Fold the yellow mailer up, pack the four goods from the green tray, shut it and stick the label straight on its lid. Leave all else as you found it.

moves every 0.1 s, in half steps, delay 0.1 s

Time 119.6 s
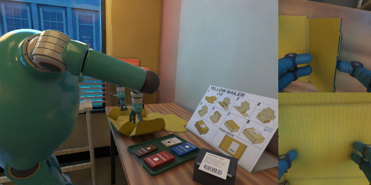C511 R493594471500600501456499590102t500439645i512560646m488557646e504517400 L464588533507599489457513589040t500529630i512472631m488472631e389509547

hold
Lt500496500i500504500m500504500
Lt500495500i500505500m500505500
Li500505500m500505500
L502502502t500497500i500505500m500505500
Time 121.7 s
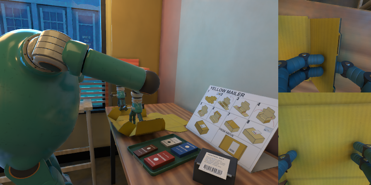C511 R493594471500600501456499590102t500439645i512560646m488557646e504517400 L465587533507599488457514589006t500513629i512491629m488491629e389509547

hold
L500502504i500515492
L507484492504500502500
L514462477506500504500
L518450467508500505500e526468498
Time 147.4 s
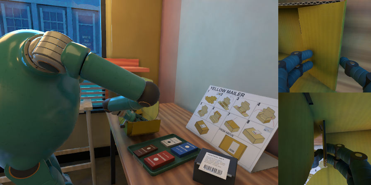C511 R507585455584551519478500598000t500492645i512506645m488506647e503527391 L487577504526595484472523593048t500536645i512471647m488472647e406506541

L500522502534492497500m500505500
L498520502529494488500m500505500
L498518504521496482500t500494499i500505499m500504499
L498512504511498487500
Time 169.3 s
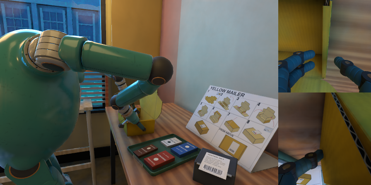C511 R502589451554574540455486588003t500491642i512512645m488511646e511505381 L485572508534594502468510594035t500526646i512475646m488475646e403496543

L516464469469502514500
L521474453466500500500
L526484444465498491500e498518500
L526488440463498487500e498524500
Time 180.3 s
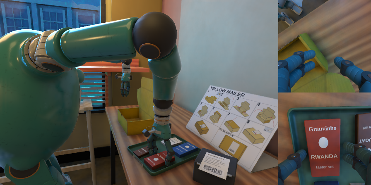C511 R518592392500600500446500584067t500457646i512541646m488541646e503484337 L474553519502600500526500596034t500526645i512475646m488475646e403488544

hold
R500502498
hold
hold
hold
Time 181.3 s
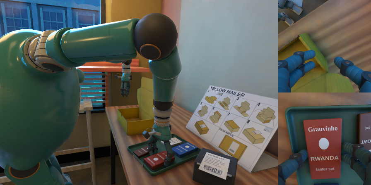C511 R517593392500600500445500584059t500462646i512538646m488537646e503485338 L474553519502600500526500596034t500526645i512475646m488475646e403488543

Rt500500499i500495500m500500501
Rt500501500i500499500m500499500
Rt500507500i500497500m500496500
Rt500512499i500494500m500492499
Rt500512498i500493499m500491499
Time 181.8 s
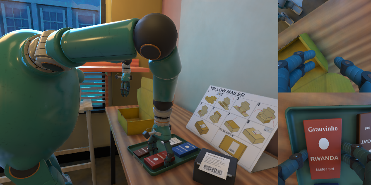C511 R517593392500600500445500584056t500463645i512536646m488536647e503485338 L474553519502600500526500596034t500526645i512475646m488475646e403488543

Rt500512498i500491499m500489499
Ri500490499
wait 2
R500466502498502500500
R498434506498506500500
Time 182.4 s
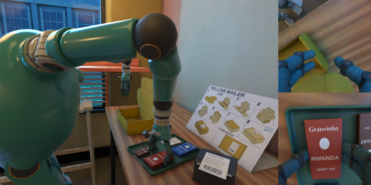C511 R517592392499600500446500584054t500465645i512536647m488535647e503485338 L474553519502600499526500596034t500526645i512475646m488475646e403488543

R493432520500518500500
R486450531500532500500
R485464537500538500500
R485474539500538500500
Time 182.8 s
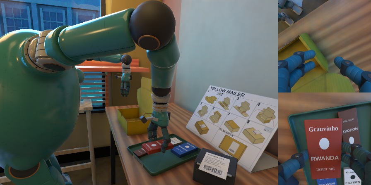C511 R515579396500600500460500592053t500465646i512535647m488535647e501480336 L474553519502600500526500596034t500526645i512475646m488475646e403488543

R483478539500538500500
R483480539500538500500
R483478537502538500500
R483480537500538500500e512492529
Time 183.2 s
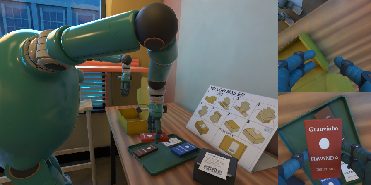C511 R512574406500600500491500600053t500465646i512535647m488535647e504479341 L474553519502600500526500596034t500526645i512475646m488475646e403488543

R483478543500538500500
R480478551500536500500
R475476564502534500500
R472476578502528500500
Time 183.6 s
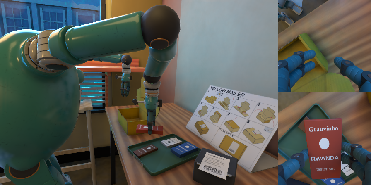C511 R508570415500600499515501599053t500465646i512535647m488535647e506478347 L474553519502600500526500596034t500526645i512475646m488475646e403488544

R473478592500508500500
R475486596500488502500e519502594
R477494591500474502500
R480498581500466500500
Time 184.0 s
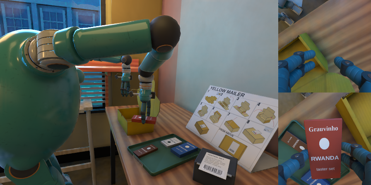C511 R502566434499600500517500599053t500465646i512535647m488535647e511479364 L474553519502600500526500596034t500526645i512475646m488475646e403488543

R482500575500462500500
R482498579502462498500
R479500589502464498500
R477500599500468500500e489510597
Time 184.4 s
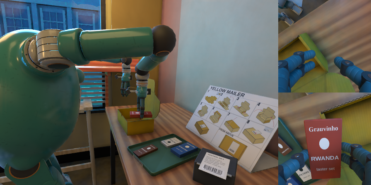C511 R498566451500600500489500599053t500465646i512535647m488535647e512481381 L474553519502600500526500596034t500526645i512475646m488475646e403488543

R474500604500474500500e480510603
R472500604500482500500e473514600
R470500606502486500500e467516598
R470506602502488500500
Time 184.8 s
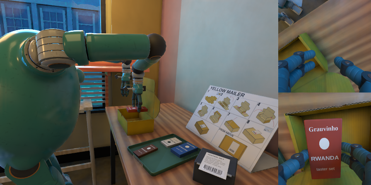C511 R493566474499600499472501596053t500465646i512535647m488535647e508484402 L474553519502600500526500596034t500526645i512475646m488475646e403487543

R475526588500490500500
R483546569500492498500
R489572537 L500500500
R497584512
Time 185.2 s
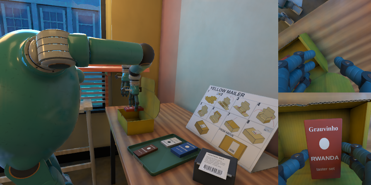C511 R488576491500600499465501594053t500465646i512535647m488535647e498493422 L474553519502600500526500596034t500526645i512475646m488475646e403488543

R502584500502500500500e489548509
R502576498e487540507
R500556500
R498534500
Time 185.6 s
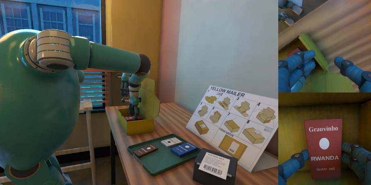C511 R488590491500600499465501594053t500465646i512535647m488535647e496501424 L474553519502600500526500596034t500526645i512475646m488475646e403488543

R500516500
hold
hold
R500502498
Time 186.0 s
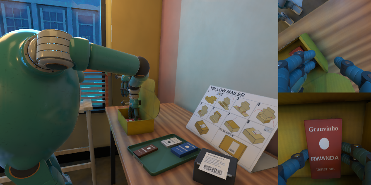C511 R488593492500600500465500594053t500465646i512535647m488535647e495504424 L474553519502600500526500596034t500526645i512475646m488475646e403488543

Rt500509499i500493499m500493499
Rt500503500i500498500m500497500
Rt500499500i500501500m500501500
Rt500498500i500502500m500502500
Rt500497500i500504500m500504500
Rt500497500i500505500m500505500
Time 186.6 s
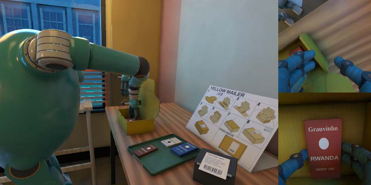C511 R488593491500600500465500594058t500462646i512537647m488537647e495504424 L474553519502600500526500596034t500526645i512475646m488475646e403488543

Rt500495500i500507500m500506500
Rt500495499m500506500
Ri500506500m500506500
Rt500499500
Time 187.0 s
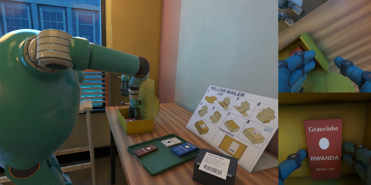C511 R488593491500600500465500594068t500457645i512542646m488542647e495504424 L474553519502600500526500596034t500526645i512475646m488475646e403488543

R500494500
R498456500t500501500
R496412500t500501500i500499500m500499500
R498392494i500497500m500498500
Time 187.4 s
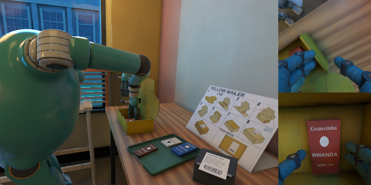C511 R488584491500600500465500594071t500457645i512545646m488544647e497498423 L474553519502600500526500596034t500526645i512475646m488475646e403488543

R499398482500502500500m500497500e520432475
R511424453500506500500e532440452
R524454422498510500500e541456427
R529482402498510502500i500499500e543474411
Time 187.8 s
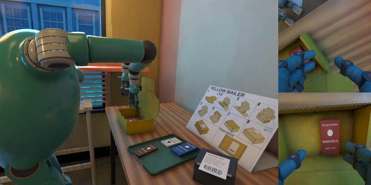C511 R490568482500600500469500595068t500457645i512542646m488542647e504486412 L474553519502600499526500596034t500526645i512475646m488475646e403488543

R532490398500512502500e537478404
R532496396500516500500e529482402
R530500396498520500500e523486401
R527498400500528502500e515486405
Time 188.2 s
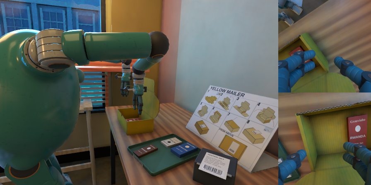C511 R496566462500600500478500598067t500457645i512542647m488542647e510483396 L474553519502600499526500596034t500526645i512475646m488475646e403488543

R523502405500534502500e509486408
R520500415498536500500
R518500423498536500500
R518500425500538500500
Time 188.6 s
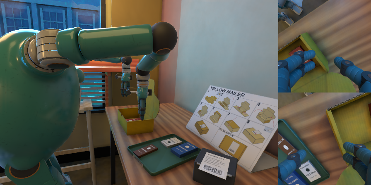C511 R500566443500600500503500600067t500457645i512542647m488542647e512480376 L474553519502600500526500596034t500526645i512475646m488475646e403488543

R522502423500536500500
R538508419500524502500
R556514420498510502500
R567518435498490500500
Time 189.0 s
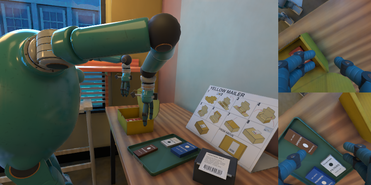C511 R509567423499600500525500597067t500457645i512542647m488542647e509479355 L474553519502600499526500596034t500526645i512475646m488475646e403488543

R569518457500474500500e492500471
R564518473500464500500
R559518484500462498500
R555516486498462498500
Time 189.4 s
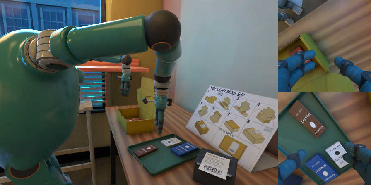C511 R521571417499600500505500600067t500457645i512542647m488542647e508479351 L474553519502600499526500596034t500526645i512475646m488475646e403488543

R555516488498462500500
R555516490500462500500
R555518490500462500500
R555516488500462498500
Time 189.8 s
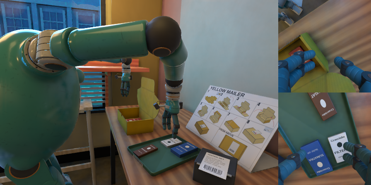C511 R533574414499600499477500597067t500457645i512542647m488542647e509482352 L474553519502600500526500596034t500526645i512475646m488475646e403488543

R555516488500462498500
R553516488500462500500
R549516490500464500500
R529510492500478500500
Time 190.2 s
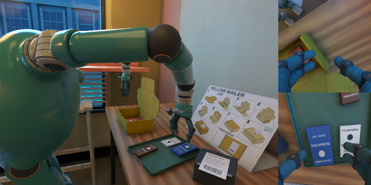C511 R545578411499600500451500587067t500457645i512542647m488542647e510486355 L474553519502600500526500596034t500526645i512475646m488475646e403488543

R510504497
hold
R500500500
R500502500
R502516500e501502508
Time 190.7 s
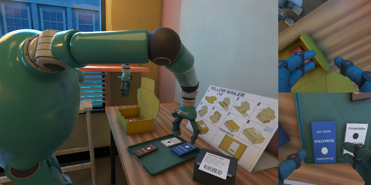C511 R547579411499600500446500584067t500457645i512542647m488542647e510488356 L474553519502600500526500596034t500526645i512475646m488475646e403488543

R502532500
R504538500
R502540498
R502532500500502498500
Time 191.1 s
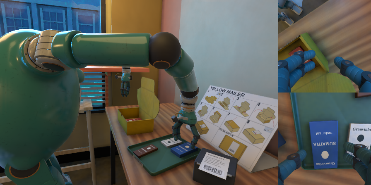C511 R548586411499600500446500584067t500457645i512542647m488542647e511491358 L474553519502600499526500596034t500526645i512475646m488475646e403488543

R500528500
R500526500
R500524500
R500516500
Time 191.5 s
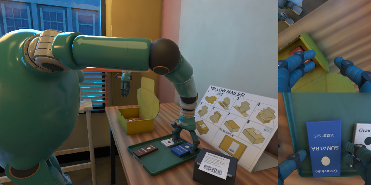C511 R548592411500600499447501585067t500457645i512542647m488542647e511494359 L474553519502600500526500596034t500526645i512475646m488475646e403488543

hold
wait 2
Rt500505500i500495500m500495500
hold
Rt500505500i500495500m500495500
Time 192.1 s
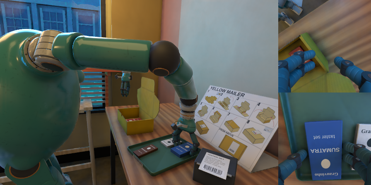C511 R548593411500600499447500585063t500460645i512540646m488540647e511495360 L474553519502600500526500596034t500526645i512475646m488475646e403488543

Rt500505500i500495500m500495500
Rt500505500i500495500m500495500
Rt500499500i500499500m500499500
Rt500504500i500497500m500497500
Rt500509498i500494499m500494499
Rt500513498i500492499m500492499
Rm500491499
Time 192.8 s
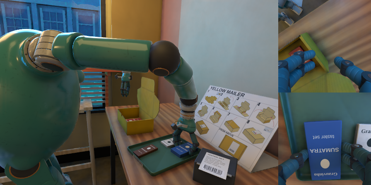C511 R548593411500600499447500585055t500464645i512536647m488536647e511495359 L474553519502600500526500596034t500526645i512475646m488475646e403488543

Rt500512498i500490499m500490499
Rt500511498
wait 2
R498466500
R492434501500504500500
R475430506500518500500e495452480
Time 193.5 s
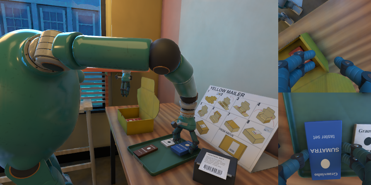C511 R548588411500600500447500585054t500465645i512535647m488535647e511494359 L475553519502600499526500596034t500526645i512475646m488475646e403488543

R455450511500530500500e495458484
R445466512500536500500
R445474514500536500500
R445480512500536502500
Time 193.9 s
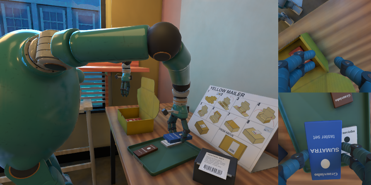C511 R538578413501600500467501594054t500465645i512535647m488535647e510485354 L474553519502600499526500596034t500526645i512475646m488475646e403488543

R445480512500538502500
R445480514500538500500
R445480514500538500500
R445480514500538502500
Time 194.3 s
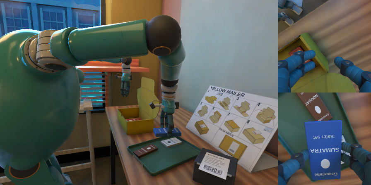C511 R526574416501600499494501600054t500465645i512535647m488535647e509482352 L474553519502600500526500596034t500526645i512475646m488475646e403488543

R443480514500538502500
R438478522500536500500
R431476533502534500500e503484520
R432478555e511488547
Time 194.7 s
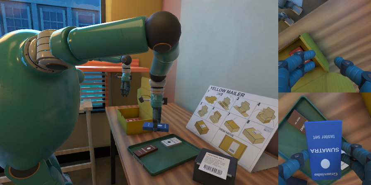C511 R513569420500600499521501598053t500465645i512535647m488535647e508479352 L474553519502600500526500596034t500526645i512475646m488475646e403488543

R438482576500500500500e515496571
R454492581498482502500e516506581
R472492580500470500500
R480500575500464502500
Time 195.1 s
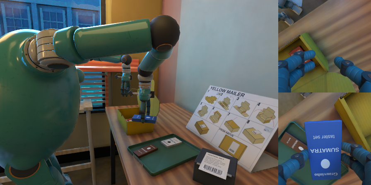C511 R502566435500600499517501598053t500465645i512535647m488535647e511478366 L474553519502600500526500596034t500526645i512475646m488475646e403487543

R484498575502462500500
R486500575502462500500
R484500579500464500500
R481502589500466500500e490508587
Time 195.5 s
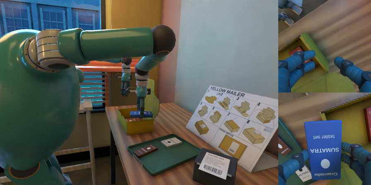C511 R498566454500600499486501599053t500465645i512535647m488535647e511482386 L474553519502600500526500596034t500526645i512475646m488475646e403488543

R481506595500468500500
R482528581500474500500
R485552561502482498500
R494572534502490498500
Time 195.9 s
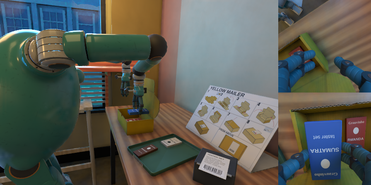C511 R494570470500600499468501595053t500465645i512535647m488535647e509485400 L474553519502600500526500596034t500526645i512475646m488475646e403488544

R499582512
R500582500
R500574498e493540512
R502552500
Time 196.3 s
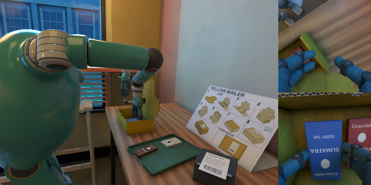C511 R494589472500600499466501594053t500465645i512535647m488535647e506498407 L474553519502600500526500596034t500526645i512475646m488475646e403488544

R500534500
R500516498
hold
hold
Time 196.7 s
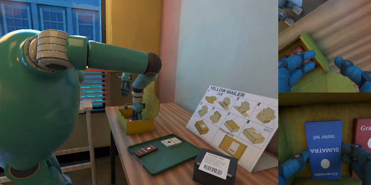C511 R494593472500600500466500594053t500465645i512535647m488535647e506500407 L474553519502600500526500596034t500526645i512475646m488475646e403488544

Rt500508499i500493499m500493499
Rt500503500i500498500m500498500
Rt500499500i500501500m500501500
Rt500498500i500502500m500502500
R500502500t500497500i500503500m500503500
Rt500496500i500505500m500505500
